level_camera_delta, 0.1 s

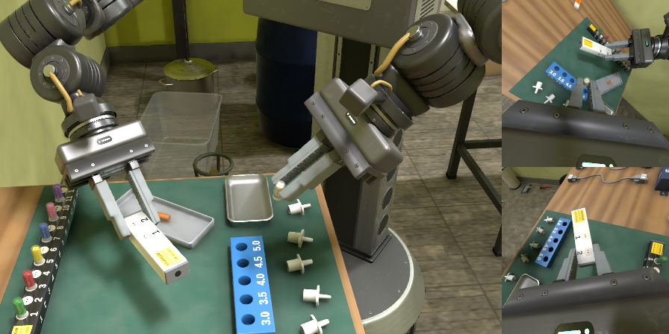R -145 457 537, 44 65 -62, -81 0 -58, 30. L 39 388 522, -72 68 -9, -42 -34 84, 11. Camera 563, -1 57 82, 100 1 0

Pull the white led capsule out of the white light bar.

R470531493502507502470 L507500500515487502490
